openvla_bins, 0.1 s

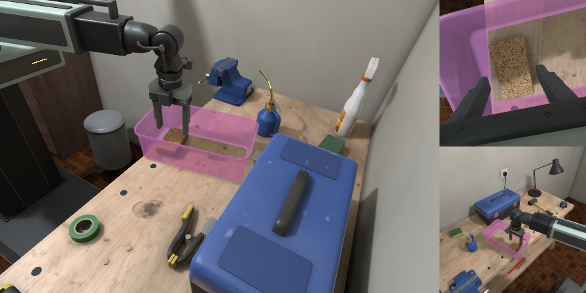R -144 -61 802, -7 76 65, 96 23 -16, 74. Camera 564, 8 -76 -65

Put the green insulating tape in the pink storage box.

129 122 123 128 128 128 171
